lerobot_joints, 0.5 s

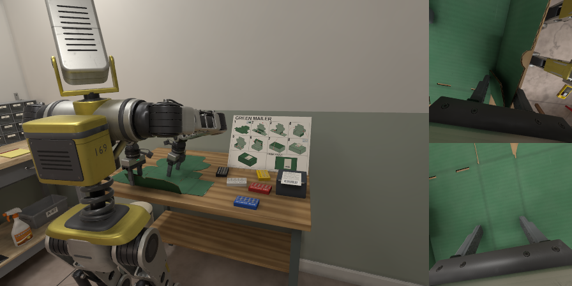R joints 76 19 -103 74 90 -53 -28, 498 -20 17, 5 31 -95, 99 -16 0, 80. L joints 69 35 -96 114 69 -82 -19, 333 101 36, -5 1 -100, -98 18 5, 45. Torso joints 458. Base. Camera -550 -502 519, 93 22 -30, 22 -98 -5
{"right_j1.pos": 75.7, "right_j2.pos": 19.3, "right_j3.pos": -102.7, "right_j4.pos": 73.8, "right_j5.pos": 90.3, "right_j6.pos": -53.0, "right_j7.pos": -27.6, "right_grip.pos": 73, "left_j1.pos": 68.7, "left_j2.pos": 34.9, "left_j3.pos": -96.1, "left_j4.pos": 114.1, "left_j5.pos": 69.2, "left_j6.pos": -81.9, "left_j7.pos": -18.7, "left_grip.pos": 41, "t1.pos": 457.9, "forward.pos": 0.0, "left.pos": 0.0, "turn_left.pos": 0.0}

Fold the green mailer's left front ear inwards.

{"right_j1.pos": 74.6, "right_j2.pos": 18.8, "right_j3.pos": -103.3, "right_j4.pos": 72.9, "right_j5.pos": 89.8, "right_j6.pos": -52.2, "right_j7.pos": -28.1, "right_grip.pos": 73, "left_j1.pos": 70.2, "left_j2.pos": 43.7, "left_j3.pos": -97.0, "left_j4.pos": 114.4, "left_j5.pos": 66.2, "left_j6.pos": -76.9, "left_j7.pos": -25.8, "left_grip.pos": 41, "t1.pos": 458.1, "forward.pos": 0.0, "left.pos": 0.1, "turn_left.pos": 0.0}
